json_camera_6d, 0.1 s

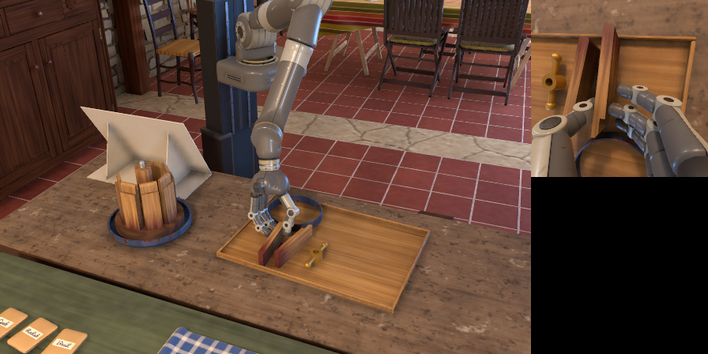R 21 149 1591, 5 99 16, -89 -3 46, 13, tips 0 -44 176, 30 4 174, 0 -8 167, -30 4 174. Base. Camera 957, -2 -87 -49
{"arm": {"position": [0.021, 0.149, 1.591], "rotation": [-0.454, 0.168, -0.875, -0.889, -0.027, 0.457], "gripper": 0.013, "thumb": [0.000, -0.044, 0.176], "index": [0.030, 0.004, 0.174], "middle": [0.000, -0.008, 0.167], "ring": [-0.030, 0.004, 0.174]}, "base": [0.000, 0.000, 0.000]}

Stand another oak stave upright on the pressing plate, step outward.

{"arm": {"position": [0.019, 0.130, 1.576], "rotation": [-0.454, 0.168, -0.875, -0.889, -0.027, 0.457], "gripper": 0.000, "thumb": [0.000, -0.041, 0.176], "index": [0.030, 0.005, 0.175], "middle": [0.000, -0.014, 0.163], "ring": [-0.030, 0.003, 0.174]}, "base": [0.000, 0.000, 0.000]}
